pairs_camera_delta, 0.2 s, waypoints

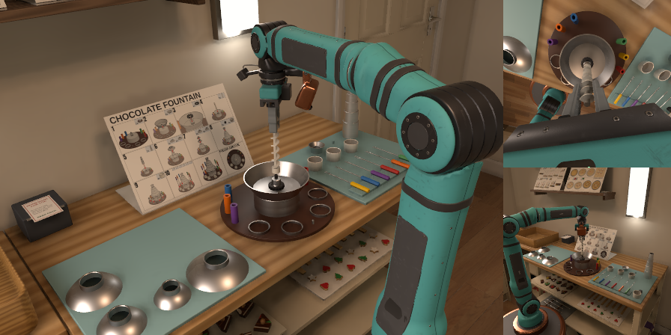R 60 -110 1198, 5 88 47, 24 -47 85, 21. Camera 729, -5 -88 -47

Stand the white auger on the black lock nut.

position x=+0 y=+3 z=+2 grip=-9
